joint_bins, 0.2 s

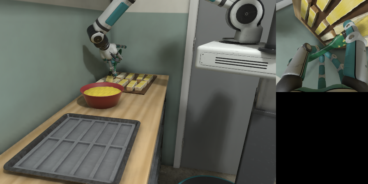R joints -15 56 79 -56 66 40, 701 -31 972, 12 -76 -64, 99 15 0, 18, tips 0 -17 147, 89 -29 145, 10 13 147, -11 14 147, -96 -31 142. Torso joints 764. Base. Camera -24 903 1205, 49 -80 -34, -85 -52 2

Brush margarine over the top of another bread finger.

130 134 126 126 125 130 5 128 128 128 128 128 128 128 128 128 128 128 128 128 128 128 128 128 128 128
